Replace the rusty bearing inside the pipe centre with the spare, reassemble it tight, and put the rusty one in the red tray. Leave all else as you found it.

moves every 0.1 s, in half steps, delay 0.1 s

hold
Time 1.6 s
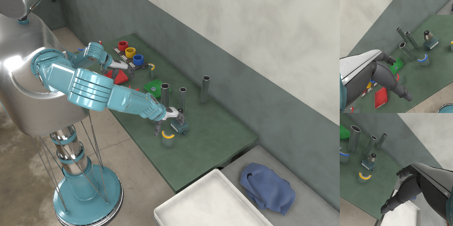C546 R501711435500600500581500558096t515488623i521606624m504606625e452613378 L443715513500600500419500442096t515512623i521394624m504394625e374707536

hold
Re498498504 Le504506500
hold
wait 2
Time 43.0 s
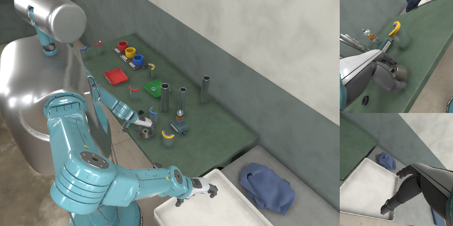C546 R523711356500600500593500536096t515488623i521606624m504606625e461612315 L472779480500600500404500473047t515485624i523423626m506424625e391713517

Le501500499
hold
hold
L500506500
L500508500
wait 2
L499510501t501483498i499508499m500508499
Lt500499500i500500501m500500501
Lt500501500i500499500m500499500
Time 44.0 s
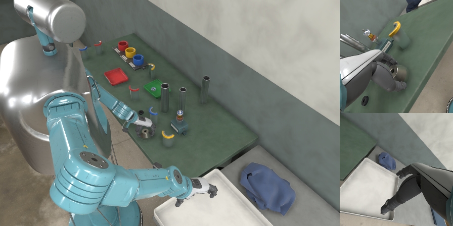C546 R523711356500600500593500536096t515488623i521606624m504606625e461612315 L472779480501600500404500473047t514486624i523423626m506424625e391713517

L497510500t500501500i500498500m500498500
Lt500501500i500497500m500497500
Lt500502500i500496500m500496500
Lt501507500i500489500m500490500
Lt501510500i500485500m500486500
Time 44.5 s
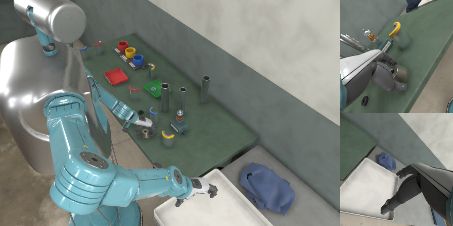C546 R523711356500600500593500536096t515488623i521606624m504606625e461613315 L472779480500600500404500473052t514489624i523422625m506421625e391713517

Lt502510500i501485499m500486500
Li501489499m501490500
Li500497499m501493500
Lt501500500i500501501m500499501
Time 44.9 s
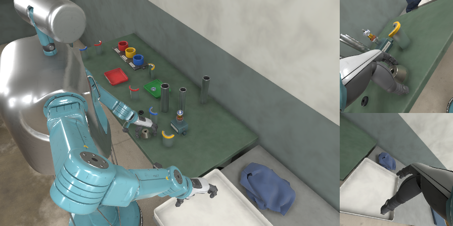C546 R523711356500600500593500536096t515488623i521606624m504606625e461612315 L472779480500600500404500473075t515497624i524405625m506409625e392713517

Lt500493500i500506501m500504501
Lt500487500i500508501m500507500
Lt500484500i499508500m500509500
Li499506500m500508500
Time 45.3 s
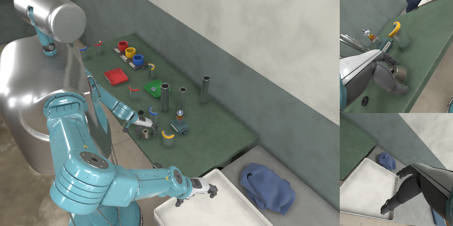C546 R523711356500600500593500536096t515488623i521606624m504606625e461612315 L472779480500600500404500473067t515493624i524411626m506411625e392713517

L497510503500498500500t501490500i500506500
Lt501496500i500503500m500501500
Lt501495500i500503500m500503500
Lt501496500m500502500
Lt500497500
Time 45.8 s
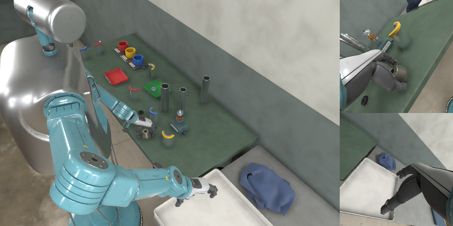C546 R523711356500600500593500536096t515488623i521606624m504606625e461612315 L472779480500600499404500472056t515488625i523416626m506418625e391713517

L497492503t501494500i500503500m500502500
L497458503t501489499i500505500m500504500
L510434499501502499500t501488498i500505499m500505499
L523436496500504500500t501488498i500507499m500507499e525492513
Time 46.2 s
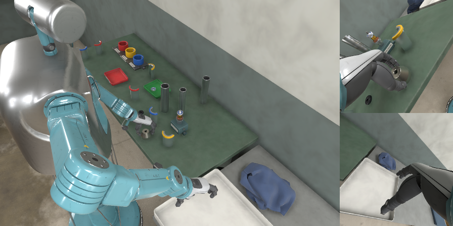C546 R523711357500600500593500536096t515488623i521606624m504606625e461612315 L472771480500600500404500472043t516480624i523420625m506422625e391712519

L543444494500506500500t500490498i500507499m500507499e544494507
L561442494501506501500t500493499i500506500m500506500e558494499
L573438494500506500500t499509502i500500501m500498502e567490497
L577438499500508500500m500496501
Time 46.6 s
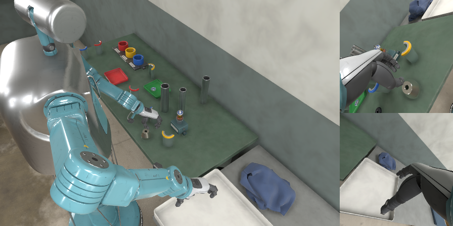C546 R524711356500600500593500536096t515488623i521606624m504606625e461612315 L484759479500600500403500477029t516472623i523427625m506428625e402711519

L572444508500508500500m500496501
L545464508
hold
hold
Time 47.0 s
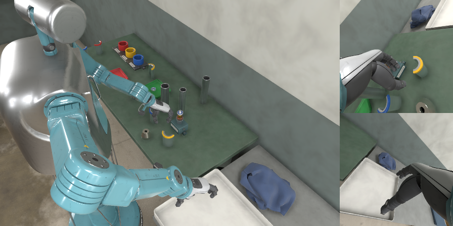C546 R524711357500600500593500536096t515488623i521606624m504606625e461612315 L494751480500600500402500480042t515482625i523425626m506424625e411708520

L507478505500502500500
L518456511500504500500
L541446528500506500500
L561450542500508500500
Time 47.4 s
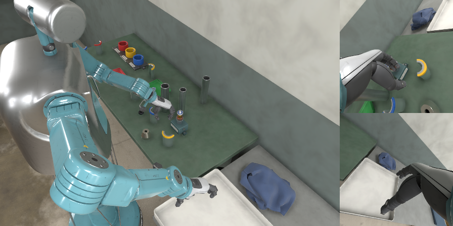C546 R523711356500600500593500536096t515488623i521606624m504606625e461612315 L498744483500600500401500483042t515482625i523425626m506424625e415706522

L576462553500508500500
L579478553500508500500
L564500542500506500500
L545520529
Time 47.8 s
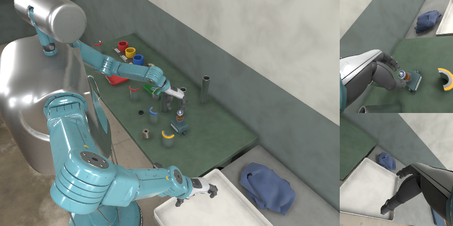C546 R524711356500600500593500536096t515488623i521606624m504606625e461612315 L512738492500600500401500488042t515482625i523425626m506424625e423700524

L522542515499502499500
L507554505
L500550500
L500536500501500499500
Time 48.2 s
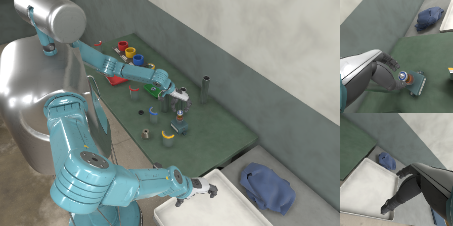C546 R523711357500600500593500536096t515488623i521606624m504606625e461612315 L517747495500600499401500489042t515482625i523425626m506424625e425700522

L499522501
L499512499
L500506500
hold
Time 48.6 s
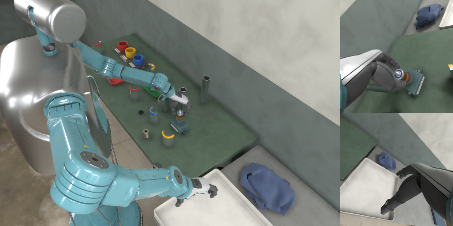C546 R523711356500600500593500536096t515488623i521606624m504606625e461612315 L516752495500600500401500489042t515482625i523425626m506424625e425701521

hold
hold
L497496500500500492500t500493500i500506500m500505500e490502509
L497494500502500485500
L497496500502500487500t500493500i500506500m500505500
